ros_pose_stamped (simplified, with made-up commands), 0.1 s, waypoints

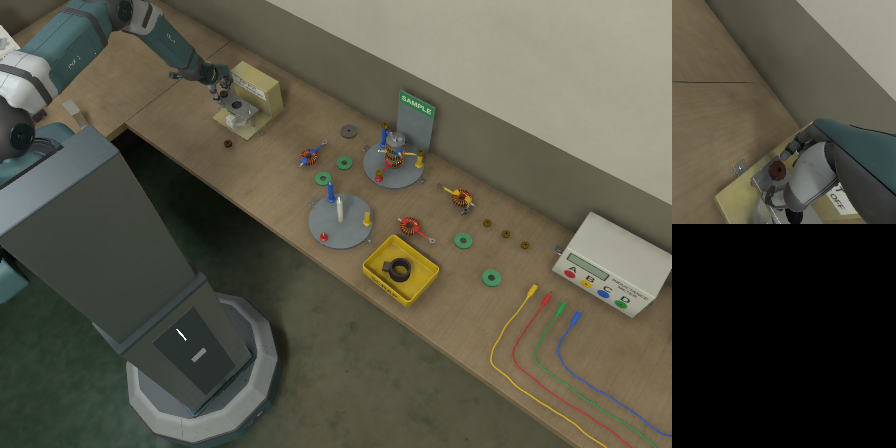R 305 -582 92, 0 0 -100, 37 -93 0, 28, tips 15 17 124, 15 76 125, 6 44 74. Base. Camera -831 28 1279, 39 -35 -85, -73 -68 -5
pose: {position: {x: 0.3048, y: -0.5818, z: 0.0918}, orientation: {x: -0.982, y: -0.188, z: 0.002, w: 0.002}}
gripper: {position: 0.0275}
thumb: {thumb_x: 0.0151, thumb_y: 0.0173, thumb_z: 0.1242}
index: {index_x: 0.0152, index_y: 0.0759, index_z: 0.1253}
middle: {middle_x: 0.0061, middle_y: 0.0437, middle_z: 0.0738}
base: {forward: 0.0000, left: 0.0000, turn_left: 0.000}

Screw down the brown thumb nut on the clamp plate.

pose: {position: {x: 0.2891, y: -0.5673, z: 0.0917}, orientation: {x: -0.981, y: -0.193, z: 0.001, w: 0.000}}
gripper: {position: 0.0274}
thumb: {thumb_x: 0.0152, thumb_y: 0.0166, thumb_z: 0.1242}
index: {index_x: 0.0152, index_y: 0.0758, index_z: 0.1253}
middle: {middle_x: 0.0061, middle_y: 0.0439, middle_z: 0.0739}
base: {forward: 0.0004, left: 0.0000, turn_left: 0.001}
